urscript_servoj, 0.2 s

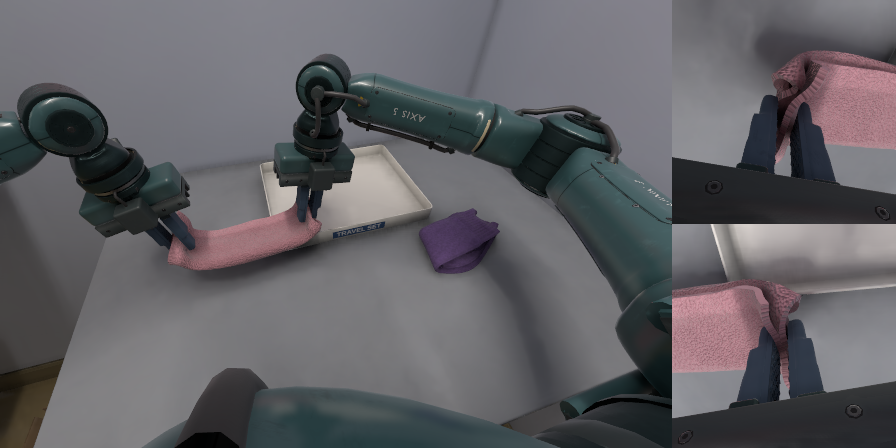R joints 81 31 -75 95 -91 93 59, 476 -87 919, -2 18 -98, 6 -98 -18, 8. L joints 86 39 -81 101 93 -87 -115, 465 114 920, 1 -19 -98, 6 -98 19, 11. Torso joints 328. Base. Head -17 45. Camera 107 -24 1259, 68 -21 -70, -30 -96 0
servoj([1.4176, 0.5494, -1.3012, 1.6535, -1.5850, 1.6145, 1.0239]) # right
rq_move(236) # right
servoj([1.5024, 0.6755, -1.4162, 1.7624, 1.6184, -1.5125, -2.0007]) # left
rq_move(228) # left
set_torso([0.328])
set_base([0.000, 0.000, 0.0000])
set_head([-0.3005, 0.7794])

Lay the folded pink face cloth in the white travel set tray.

servoj([1.4167, 0.6618, -1.2791, 1.6401, -1.5605, 1.6327, 0.9107]) # right
rq_move(246) # right
servoj([1.5199, 0.5114, -1.4202, 1.6459, 1.6063, -1.5162, -1.9588]) # left
rq_move(252) # left
set_torso([0.330])
set_base([0.000, 0.000, -0.0003])
set_head([-0.3020, 0.7784])
